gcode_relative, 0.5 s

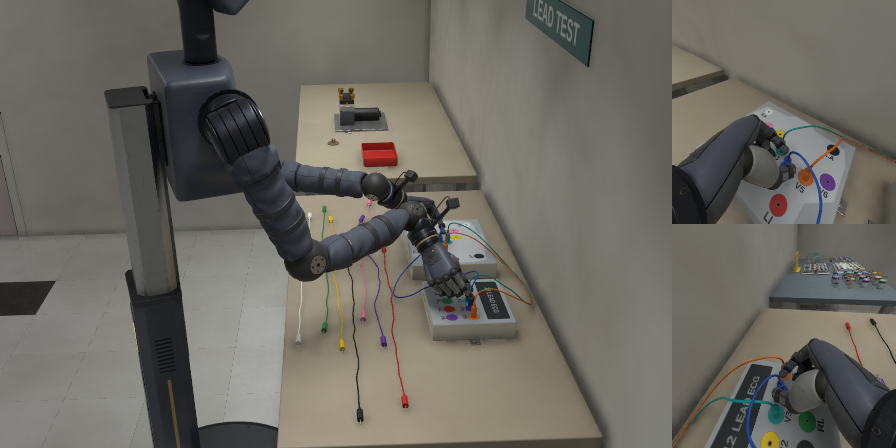R 570 -271 89, 57 -26 -78, -41 -91 0, 8, tips 15 31 124, 16 63 126, 6 43 74, -10 41 66, -21 39 59. L 644 35 89, 38 -51 -78, -81 -59 0, 7, tips 15 -31 124, 15 -63 125, 6 -43 74, -10 -40 66, -21 -39 59. Base. Camera -218 -1632 1008, 29 85 -43, 94 -34 -2

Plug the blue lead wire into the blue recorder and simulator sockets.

T1 G91 G1 X-1.3 Y-0.2 Z0.9 A0.0 B0.0 C0.0 S0.6
T1 M100 (thumb) 1.3 8.8 -1.0
T1 M100 (index) 2.2 -11.5 -1.8
T2 G91 G1 X0.0 Y0.0 Z0.0 A0.0 B0.0 C0.0 S0.0
T2 M100 (thumb) 1.3 -9.2 -2.0
T2 M100 (index) 1.3 9.7 -1.8
